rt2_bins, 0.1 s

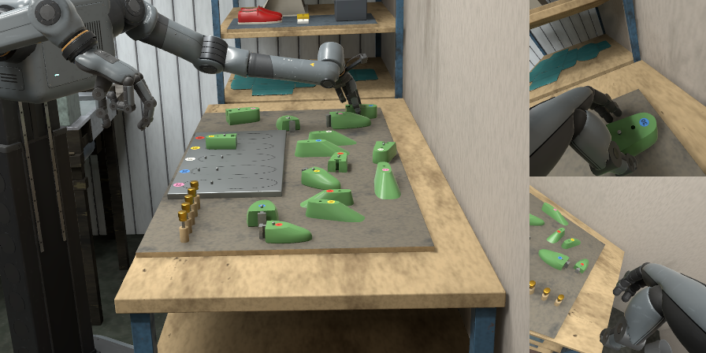R 560 -319 289, 1 0 -100, 93 36 1, 55, tips 17 10 124, 27 82 125, 6 82 124, -13 40 66. L 472 803 48, 30 18 -94, 51 -86 0, 65, tips 17 -6 123, 27 -88 125, 6 -88 124, -13 -40 67. Base. Camera 1510 -1319 634, -52 79 -32, 84 53 -4

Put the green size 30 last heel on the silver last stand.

0 128 128 128 128 128 128 109 128 128 128 128 128 128 128 128 128 128 128 128 128 128 126 128 128 128 107 128 126 128 128 130 128 128 130 128 128 128 128 128 128 128
